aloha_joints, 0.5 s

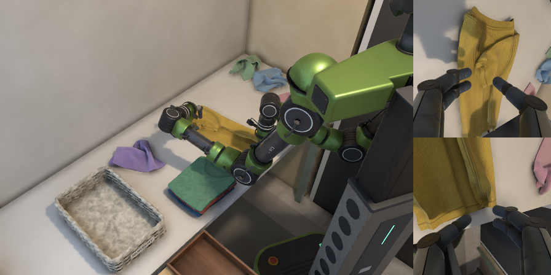R joints -56 19 98 9 -113 114, 379 134 890, 30 -42 -86, 50 -70 52, 33, tips 0 -26 146, 12 25 147, -12 24 147. L joints 39 17 88 74 -95 104, 570 386 898, 34 -43 -84, 51 -66 55, 33, tips 0 26 146, 12 -25 147, -12 -24 147. Torso joints 597. Base. Camera -593 748 2050, 66 -23 -72, -32 -95 1
[0.683, 0.299, 1.538, 1.291, -1.666, 1.819, 0.26, 0.000, 0.026, 0.146, 0.012, -0.025, 0.147, -0.012, -0.024, 0.147, -0.983, 0.325, 1.716, 0.156, -1.976, 1.997, 0.26, 0.000, -0.026, 0.146, 0.012, 0.025, 0.147, -0.012, 0.024, 0.147, 0.597, 0.000, 0.000, 0.000]

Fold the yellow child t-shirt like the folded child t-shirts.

[0.700, 0.315, 1.614, 1.256, -1.723, 1.902, 0.27, 0.000, 0.026, 0.146, 0.012, -0.025, 0.147, -0.012, -0.025, 0.147, -0.986, 0.349, 1.750, 0.212, -2.006, 2.046, 0.27, 0.000, -0.026, 0.146, 0.012, 0.025, 0.147, -0.012, 0.025, 0.147, 0.597, 0.000, 0.000, 0.000]
